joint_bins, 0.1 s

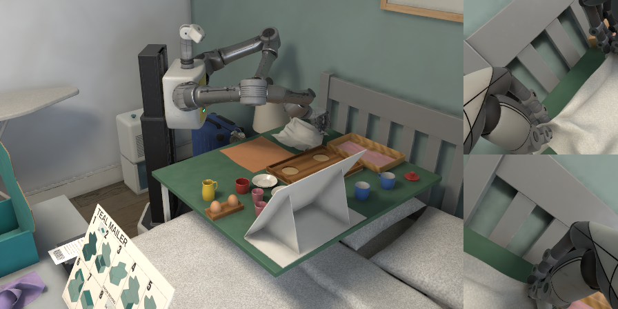R joints 99 61 -101 98 -125 19 -121, 707 -104 72, 31 21 -93, 77 51 38, 0, tips 17 42 135, 25 54 136, 6 54 136, -11 51 131. L joints 107 38 -104 131 54 -94 138, 577 24 77, 22 8 -97, -92 -31 -23, 0, tips 18 -46 132, 24 -60 135, 7 -60 134, -11 -57 131. Torso joints 551. Base. Camera 449 -2114 978, -8 88 -47, 100 8 -1

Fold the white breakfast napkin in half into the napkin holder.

127 125 129 125 127 128 128 0 128 128 128 128 128 128 128 128 128 128 128 128 127 127 127 126 128 127 128 0 128 128 128 128 128 128 128 128 128 128 128 128 128 128 128 128
